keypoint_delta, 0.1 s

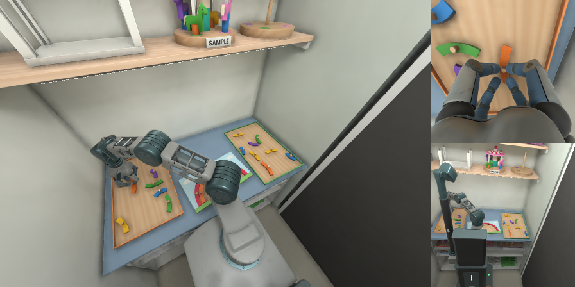R -468 721 397, 1 100 -1, -94 1 35, 24, tips 0 -22 157, 22 0 157, 0 21 158, -21 0 158. Base. Camera 782, 0 73 69, 100 0 0

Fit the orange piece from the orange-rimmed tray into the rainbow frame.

R499502499503501501494501503t500500500i500500500m500500500r500500500 B500500500
